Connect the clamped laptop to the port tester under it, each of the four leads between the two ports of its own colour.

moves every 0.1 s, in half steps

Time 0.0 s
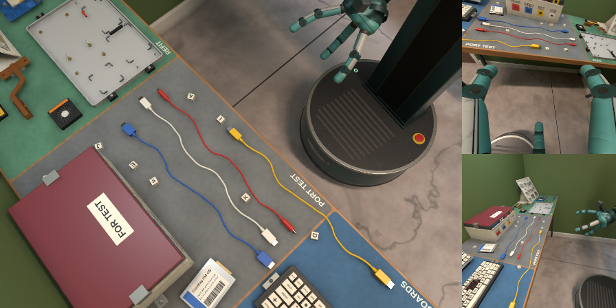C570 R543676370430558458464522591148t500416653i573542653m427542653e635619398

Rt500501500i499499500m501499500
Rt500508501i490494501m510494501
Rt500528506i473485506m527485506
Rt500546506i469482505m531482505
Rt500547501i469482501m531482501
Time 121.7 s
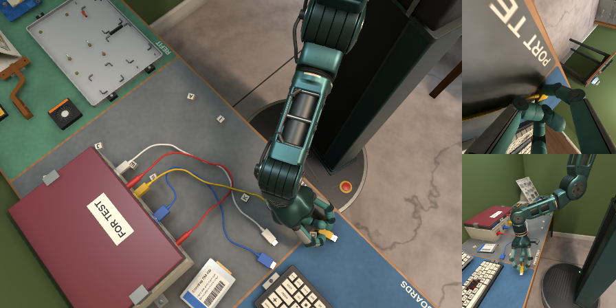C570 R540701273563568463559427465023t500529607i513508651m487507650e535624346

hold
R498476503500504500500
R494448508500510500500
R483420522500520500500
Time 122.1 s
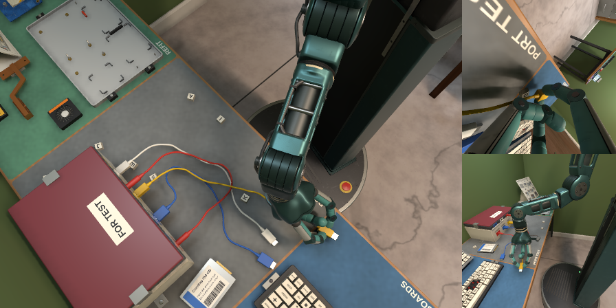C570 R539693275560569460557427462023t500529607i513508651m487507650e536624350

R469402537500528500500
R454402553500536500500
R440412565500540500500
R430428572500546500500
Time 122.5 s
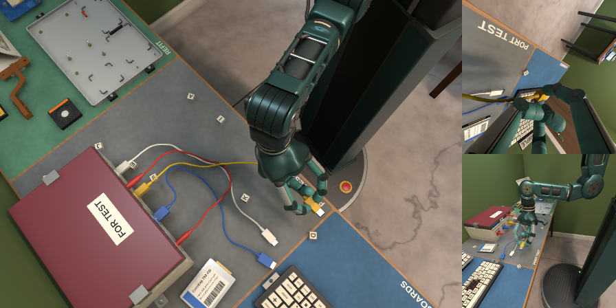C570 R527673286547569445545428448023t500529607i513508651m487507650e543624363

R422440576502550501500
R415452579503550500500
R411462578503552500500
R406470574504554501500
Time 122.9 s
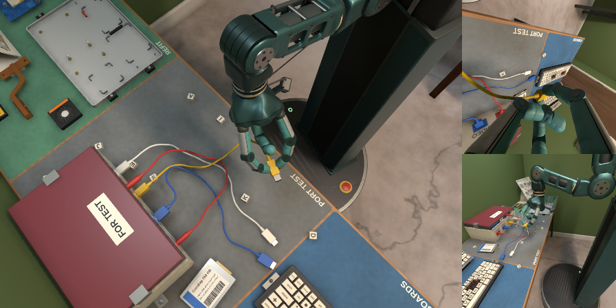C570 R511664300527570433526428435023t500529607i513508651m487507650e552623366

R402478569504556501500
R396484564504556501500
R392492559504558501500
R388502551504560501500
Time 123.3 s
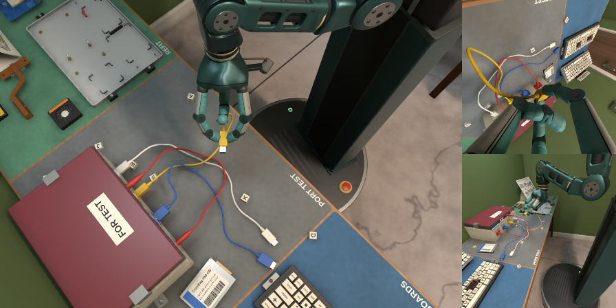C570 R486661315494572431493430429023t500529607i513508651m487507650e551623360

R387510542503562500500
R387518529502562501500
R385528518499562502500
R386536504499560502500
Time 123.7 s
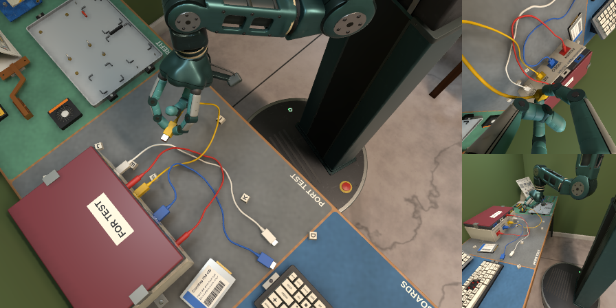C570 R461666321464572440463430439023t500529607i513508651m487507650e540624357

R390542489498554503500
R401542472496542505500
R415540466496528505500
R441530468498514503500
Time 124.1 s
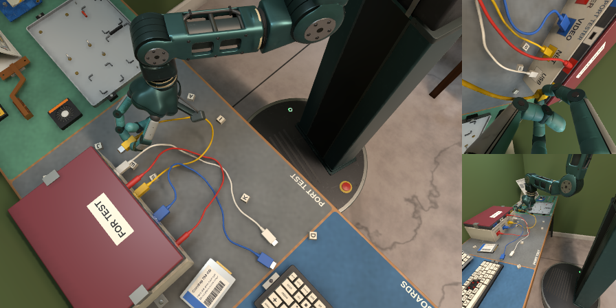C570 R440674316447569450450428453023t500529607i513508651m487507650e527623353

R465520473499506502500
R485510486
hold
hold
